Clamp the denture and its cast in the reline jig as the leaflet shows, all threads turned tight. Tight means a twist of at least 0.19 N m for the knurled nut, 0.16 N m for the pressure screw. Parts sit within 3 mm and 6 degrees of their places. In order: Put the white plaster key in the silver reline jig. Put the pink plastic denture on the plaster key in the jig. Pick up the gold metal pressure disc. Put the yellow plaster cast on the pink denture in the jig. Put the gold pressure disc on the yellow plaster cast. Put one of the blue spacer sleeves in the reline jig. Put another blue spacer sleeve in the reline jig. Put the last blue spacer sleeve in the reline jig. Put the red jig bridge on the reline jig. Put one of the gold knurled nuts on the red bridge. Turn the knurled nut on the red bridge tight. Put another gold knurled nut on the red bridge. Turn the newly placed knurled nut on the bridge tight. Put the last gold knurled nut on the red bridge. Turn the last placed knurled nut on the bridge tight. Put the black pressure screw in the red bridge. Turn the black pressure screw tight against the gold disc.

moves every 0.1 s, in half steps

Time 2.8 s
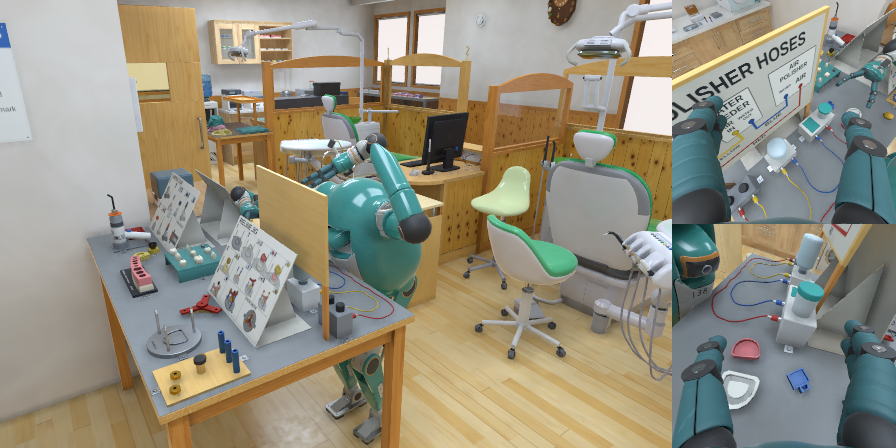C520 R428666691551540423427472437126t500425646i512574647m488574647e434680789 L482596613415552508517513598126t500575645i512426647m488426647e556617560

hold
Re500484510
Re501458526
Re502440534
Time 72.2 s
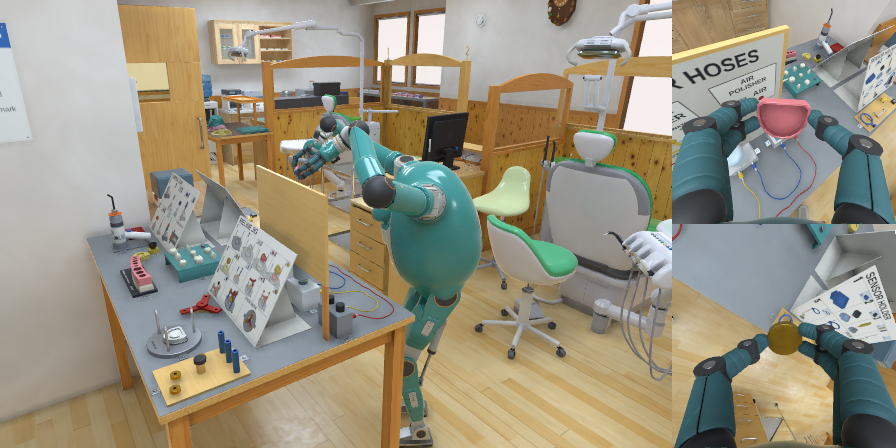C520 R468617742447585499419450531031t500475645i512523646m488523646e530598802 L473592636419557510508494600051t500534645i512465647m488467646e530591565

R538402505489514528500 L510462500
R538402505489514527500 L510462498
R537400503487514527500 L510462500
R537402503487512527500 L510462500
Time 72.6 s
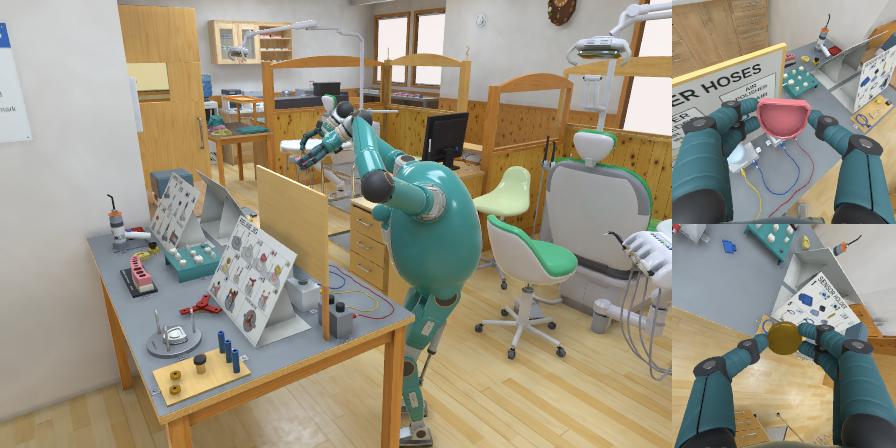C520 R475596743431572499435438544031t500475645i512523646m488523646e536591805 L475583636419557510508494600051t500534645i512465647m488467646e529588567

R535410504489510527500 L508464501
R529424505490508522500e523474504 L508470499
R521442504491508516500 L506478499
R514462501494504511500 L504486499
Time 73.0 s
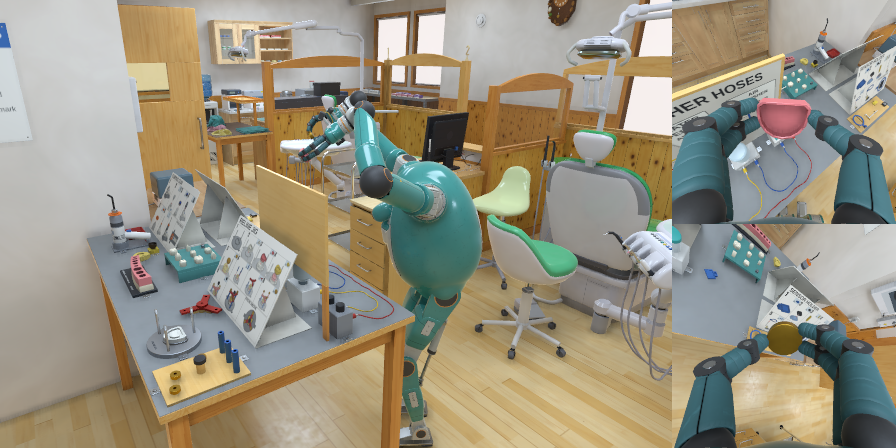C520 R481579744420560499449432553031t500475645i512523646m488523646e541586805 L477577636419558510508494600051t500534645i512465647m488467646e528586569

R508476499497502507500 L502490500
L500496500
hold
hold
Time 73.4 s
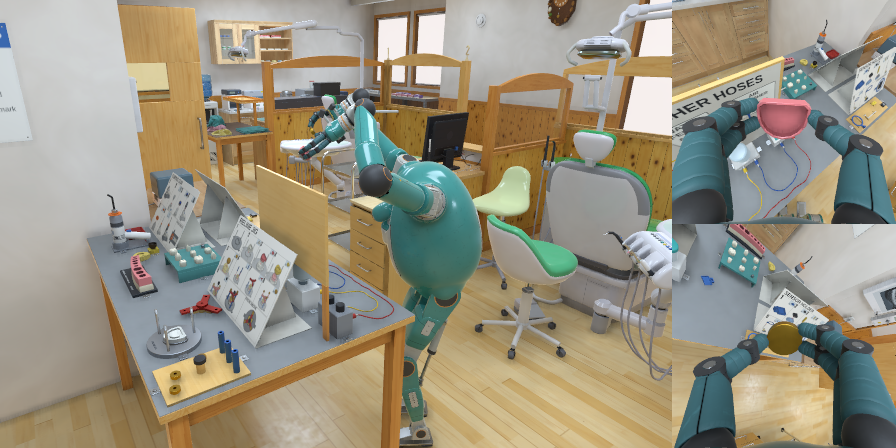C520 R482576744418557499451432554031t500475645i512523646m488523646e541585805 L477576636419557510508494600051t500534645i512465647m488467646e528585570

hold
B497501497
B493502493
R504498499 B489504488
B485506483
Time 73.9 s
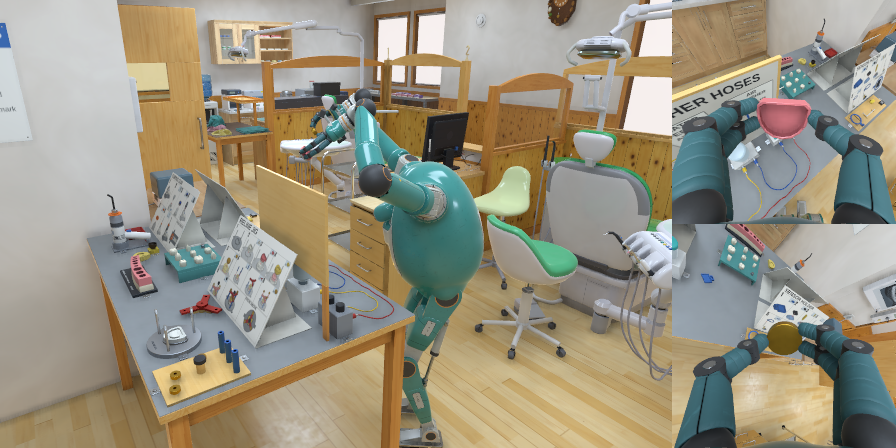C520 R486576745418558500452432555031t500475645i512523646m488523646e546585805 L478576638419558511510494599051t500534645i512465647m488467646e528585570

B480508478
B475509474
B471510469
B468512464
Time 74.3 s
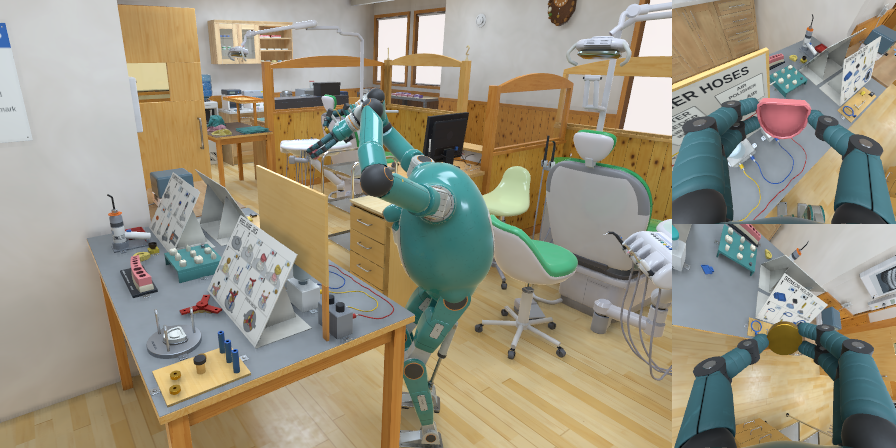C520 R501576748418558506456432559031t500475645i512523646m488523646e565585803 L485576642420558518518494598051t500534645i512465647m488467646e529585570

B464514460
B460516456
B456517452
B453519448
